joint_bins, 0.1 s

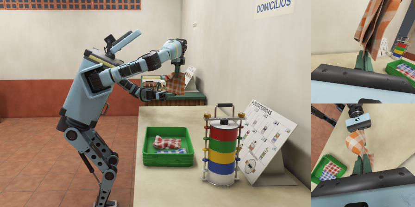R joints 135 9 -84 57 109 -107 -86, 566 -51 343, -9 8 -99, 66 75 0, 4. L joints 71 28 -70 112 -37 -33 84, 552 -35 197, 76 -64 13, -65 -76 0, 2. Torso joints 412. Base. Camera 264 -1730 580, 9 96 -25, 100 -9 0

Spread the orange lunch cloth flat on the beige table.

126 130 130 129 131 129 136 15 142 136 120 138 153 121 119 0 128 128 128 128
